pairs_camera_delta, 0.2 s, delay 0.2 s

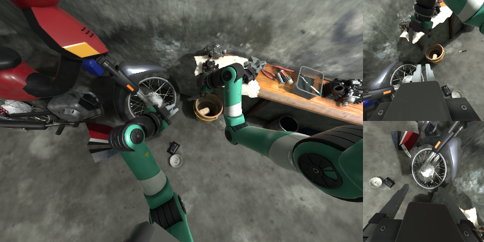R 43 -159 630, -57 4 82, -3 -100 3, 80. L -31 -50 488, 39 -37 84, 64 77 4, 11. Base. Camera 578, 0 -36 -93

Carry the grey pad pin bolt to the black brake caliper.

R: position x=+0 y=+0 z=+0 rotation rx=+0.0 ry=-0.1 rz=+0.0 | L: position x=+0 y=+0 z=+0 rotation rx=-0.1 ry=-0.1 rz=+0.0 grip=-10 | base forward=+0 left=+0 turn_left=+6.2
